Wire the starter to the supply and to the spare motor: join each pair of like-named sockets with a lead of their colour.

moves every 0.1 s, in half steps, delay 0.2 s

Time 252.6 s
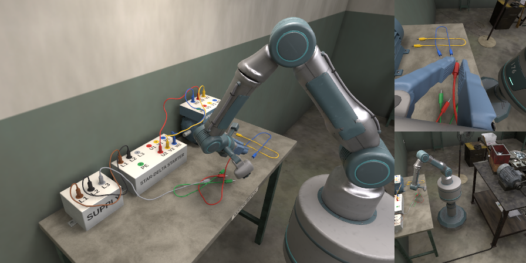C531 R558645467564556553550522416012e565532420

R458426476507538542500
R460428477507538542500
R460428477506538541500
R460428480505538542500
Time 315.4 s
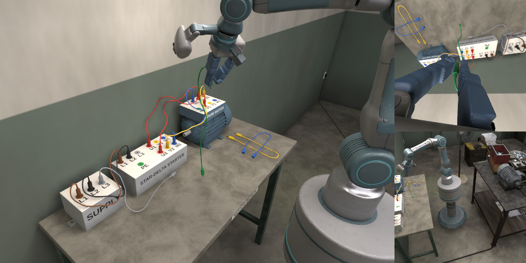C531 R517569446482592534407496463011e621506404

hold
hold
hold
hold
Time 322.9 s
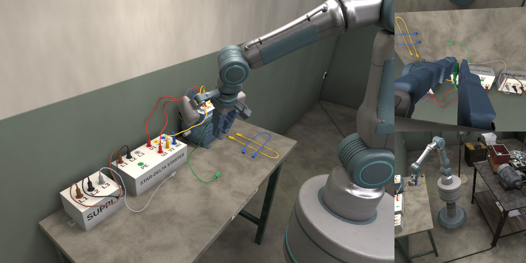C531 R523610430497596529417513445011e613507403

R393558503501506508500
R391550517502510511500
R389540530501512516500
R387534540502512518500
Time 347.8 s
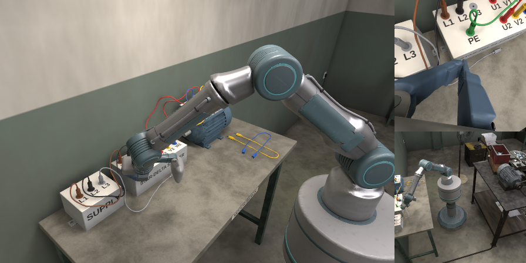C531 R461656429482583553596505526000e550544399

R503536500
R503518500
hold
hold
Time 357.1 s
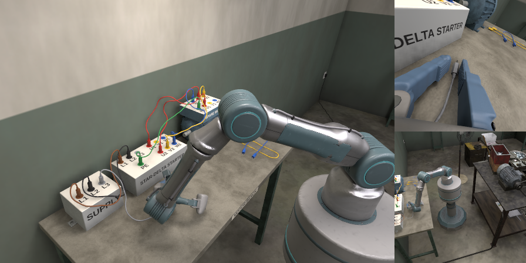C531 R495675451521538590598499478019e535572396

R503502500
hold
hold
R502498497
R494478488
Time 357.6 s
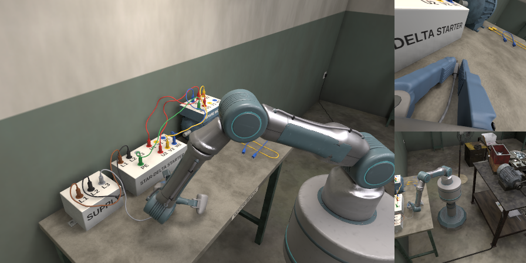C531 R495675451521539590598499478011e535572396

R484450474
R473418459
R464400450
R461392448499500504500
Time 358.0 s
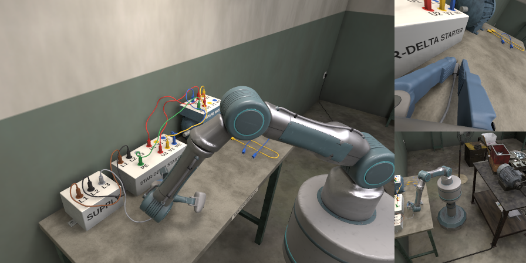C531 R492668447521539590598499478011e536569395

R461392448496498512500
R461394451489502529500
R460396453484508545500
R461400458479512551500
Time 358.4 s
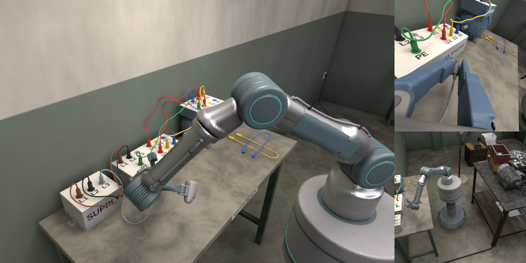C531 R483646436518543589598504479011e542558390

R461406461477514550500
R462410467475516551500
R463412469473516549500
R467414474473516549500
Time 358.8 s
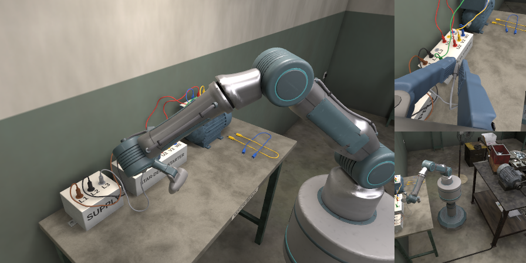C531 R474626427507560580587535466011e552544389

R467416477472518547500
R467416484472520547500
R465416490471522545500
R468418497471522545500
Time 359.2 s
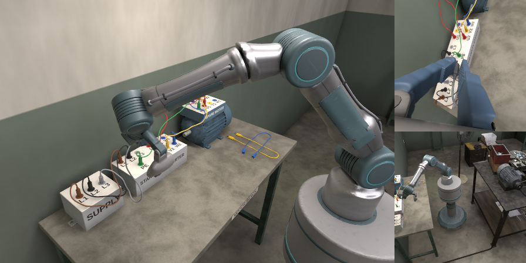C531 R466608422492575566565554447011e561534392

R468418504472524544500
R469420517472526544500
R469426530470526543500
R473436549470530540500
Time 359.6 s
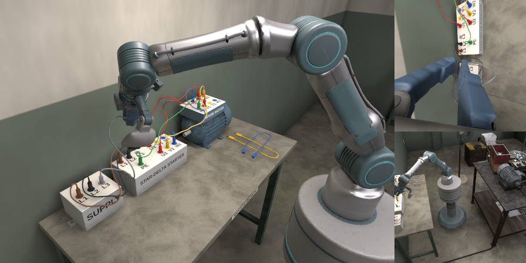C531 R459591422477582552534557426011e567528396

R477450564470532535500
R480474581470536533500
R486498590471540528500
R491526594468542524500
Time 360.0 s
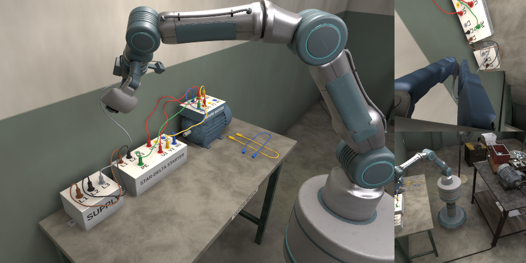C531 R453579434464584541500544410011e571525403

R498550591469542520500
R502574584470540515500
R503592573468540512500
R504604557470538508500
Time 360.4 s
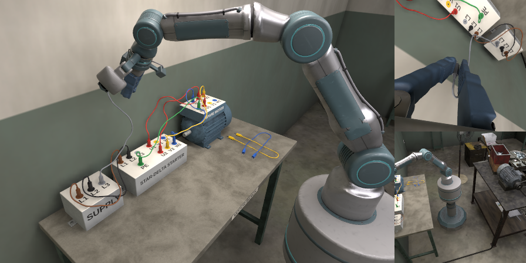C531 R451587454461586533465519408011e569527413

R505612542472534505500
R505616531480526501500
R506618523487516498500
R505620513494508498500
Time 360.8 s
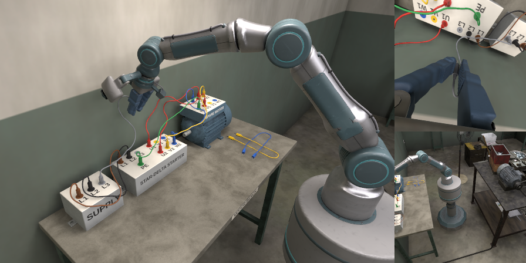C531 R451611466464591523441498419011e564533422

R504616508497502500500
R503598502
R503576502
R503548500
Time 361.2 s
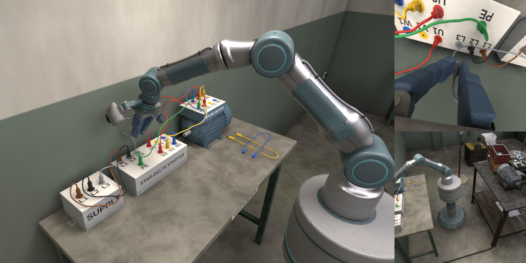C531 R451637468467592521437494423011e557541426

R504528498
R504510498
hold
hold
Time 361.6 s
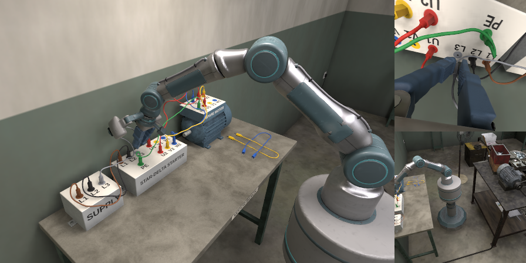C531 R451647469466592521437494423011e554545428

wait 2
R503502500
R504510498503500500500
R504512498
R503510500
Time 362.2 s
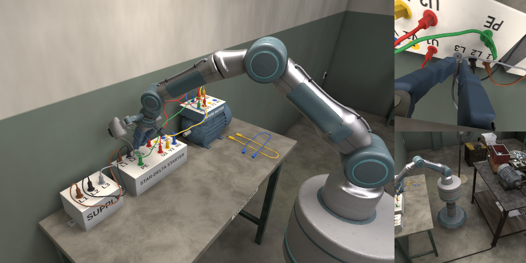C531 R451648469466592521437495422011e554545428

R504508501
R504506501
R503508500
R503510500
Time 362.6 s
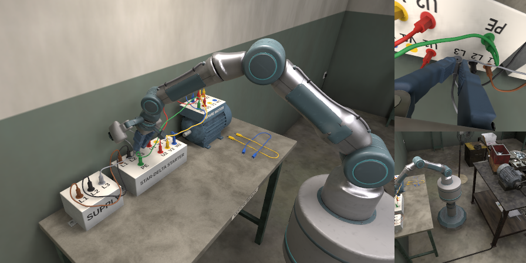C531 R451650469467592522437496422011e553547428

R503512500498500499500
R503512500496500495500
R503516500
R503518500
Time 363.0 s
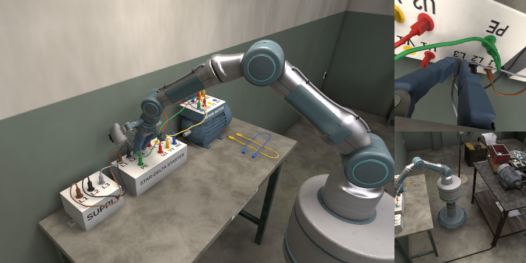C531 R451653469467592521437495422011e552548428

R506526499
R507532497
hold
hold
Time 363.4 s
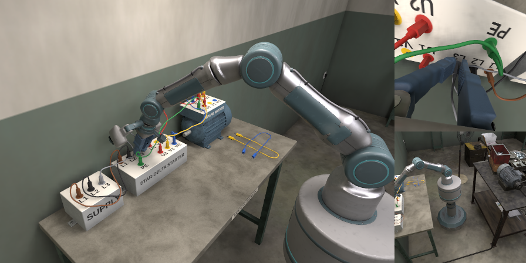C531 R451655468468592521437496422011e551549429

R503512500
R503502500
R502496501
R502494501
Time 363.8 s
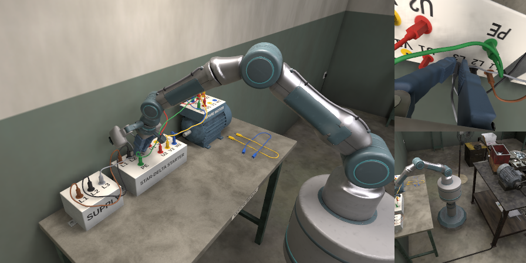C531 R451655468468592521437496422011e551550429

R502492501
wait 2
R503496500
hold
R503496500500500500500
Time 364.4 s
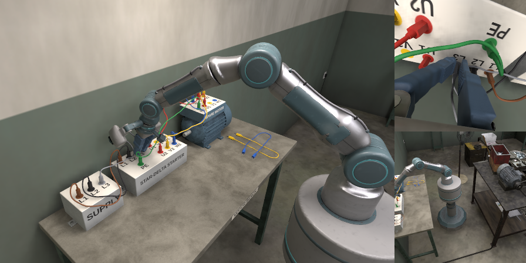C531 R451655468469593520437496423011e551550429

hold
R503496500500500500510
R503496500500500500508
hold
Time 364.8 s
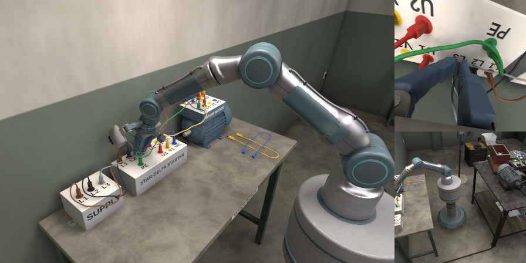C531 R451655468469593520437496423011e551550429

hold
R503494500
R503488500
R504478498
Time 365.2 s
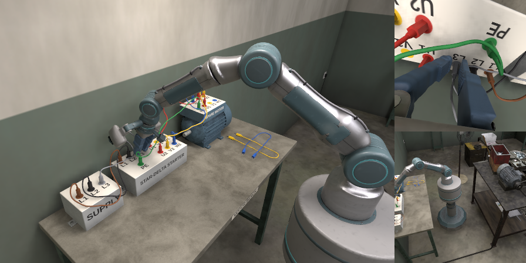C531 R451655468469593520437496422019e551550429

R506466495
R510452492
R513436492
R517430493
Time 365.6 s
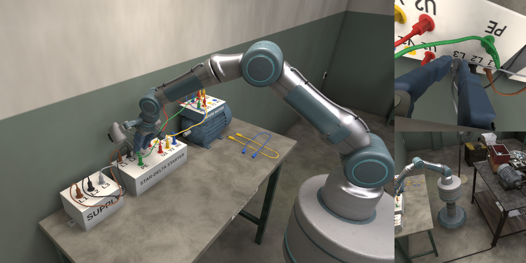C531 R451651468469593520437496423019e552548428

R527430497499500502500
R547436503494504501500
R582442516482512497500
R610450523472520495508
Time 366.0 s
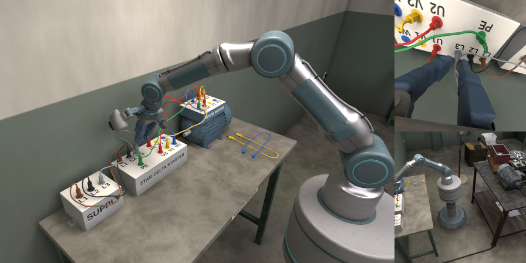C531 R455637467469593520437495422019e558540426

R625464531466524493500
R628478533461526493500
R628488533457530492500
R628494533452532491500
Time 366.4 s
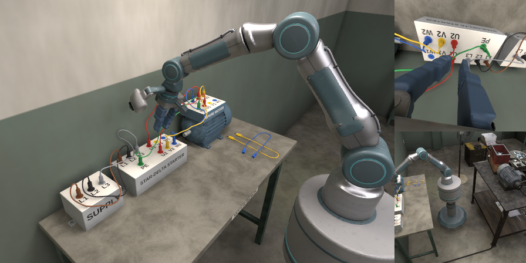C531 R476627471472596507428484433026e573528429

R628498533450534492500
R627502535450534492500
R625506534450534492500
R624510532448534491500
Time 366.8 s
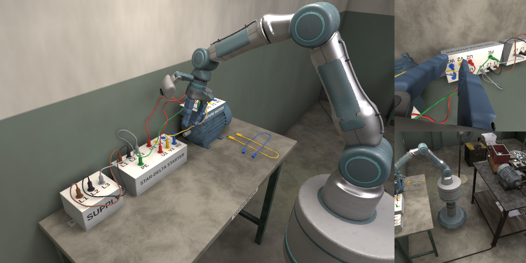C531 R502626477475595481414469460027e585523437

R622514534448534491500
R621518536448534491500
R620524535448534491500
R618530533450534492500
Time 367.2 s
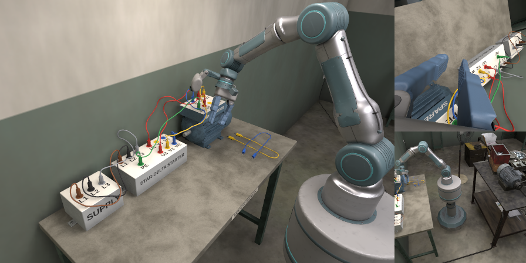C531 R528628484471584454407465495027e595525449

R615538534452532491500
R611548533452530491500
R602562532457528492500
R591578527459526493500
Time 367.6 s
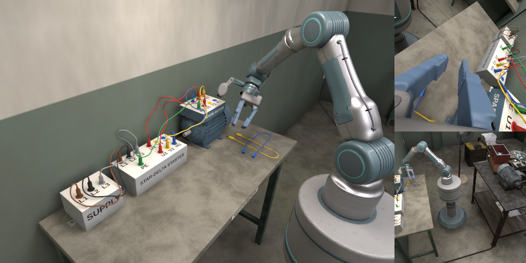C531 R553634492460564435408474531027e605532466

R572594519463524494500
R551602514470520494500
R527592507483512496500
R510572500494506498500
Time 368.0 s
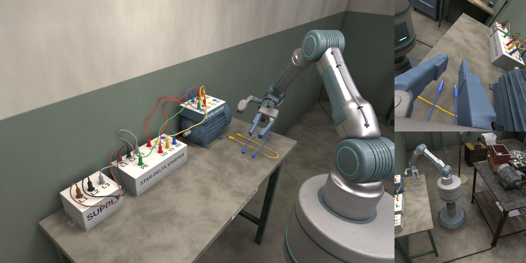C531 R572651498448544427417492554027e616550485

R501546496
R500526497
hold
R501500498501500498500
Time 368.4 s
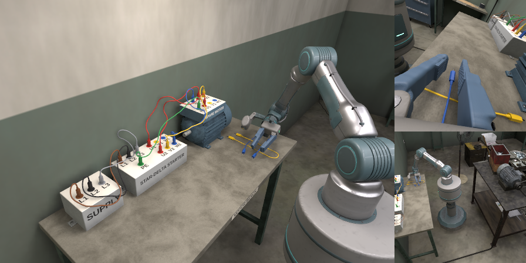C531 R576667499444538427420498560027e619564493

hold
hold
hold
hold
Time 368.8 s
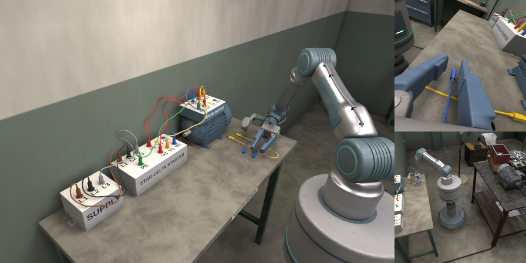C531 R576668499444539427420498560027e619565493

hold
R495498497
hold
R496498495
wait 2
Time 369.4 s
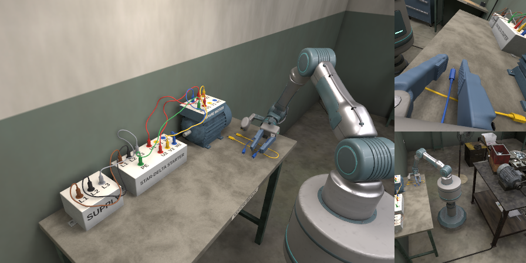C531 R576668499444539427420498560027e619565493

R501514496500494500494
R502528494500488500500
R499528494
R498520496
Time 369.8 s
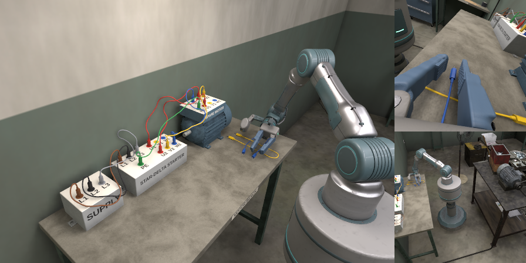C531 R576670499446539425418498558023e618566494

R500514497
R500510497
hold
hold
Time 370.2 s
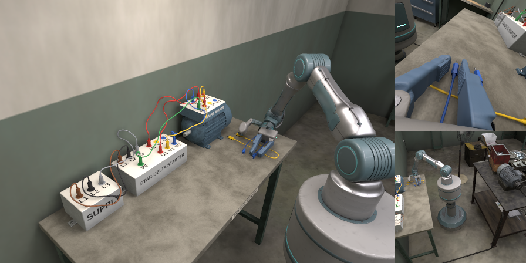C531 R576675499448539424417498556021e617571496

hold
hold
hold
R501502498
R501500498500500500479
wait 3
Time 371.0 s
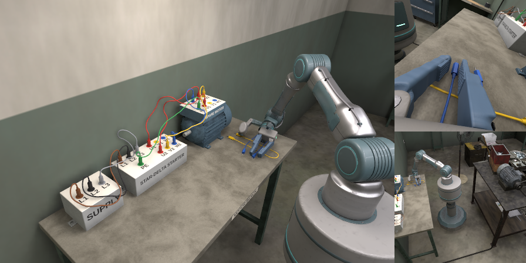C531 R576675499448539424417498556021e617571496

hold
hold
R501498498
R501474498504498498500
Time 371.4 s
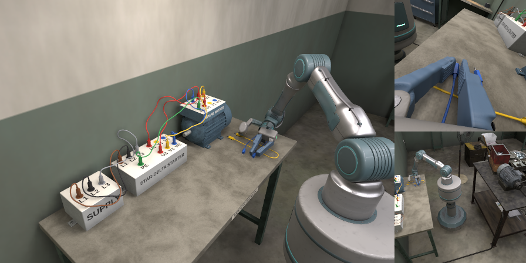C531 R576675499448539424417498556011e617571496

R502440501510496500500
R503404509523492502500
R506386519536486501500
R510380531546482500500
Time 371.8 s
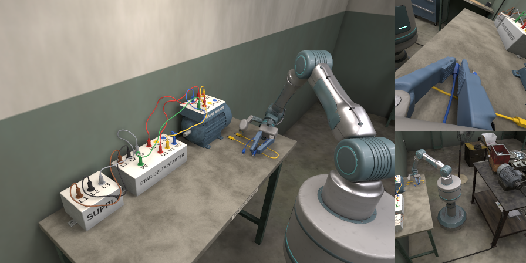C531 R576669499449541425416496555011e617565493

R512382542550480498500
R515384549553478498500
R515386552554478499500
R513388551556478497500
